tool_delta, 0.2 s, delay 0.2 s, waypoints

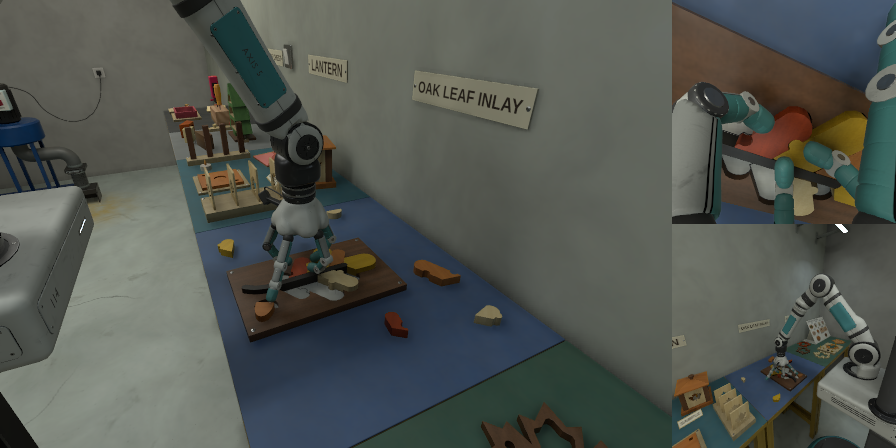R -70 413 588, -2 100 2, 100 2 -8, 37, tips 0 -27 133, 108 -35 134, 15 21 133, -15 21 133, -109 -35 133. Base. Camera 439, 0 48 88, 100 1 0

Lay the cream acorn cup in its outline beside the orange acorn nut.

R505499490500500500501t500502500i505499495m500500500r500500500l496499496 B500501500
